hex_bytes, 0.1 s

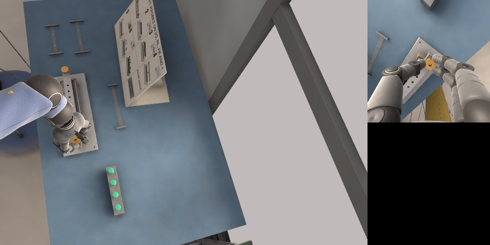R -227 1038 304, 0 100 0, -66 0 -75, 13, tips 0 -18 176, 15 17 177, -15 18 177. Base. Camera 2002, 15 93 35, 99 -16 0

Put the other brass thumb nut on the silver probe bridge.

8078007FF7FE7F5A40FFF800800800800800800800800800800800800
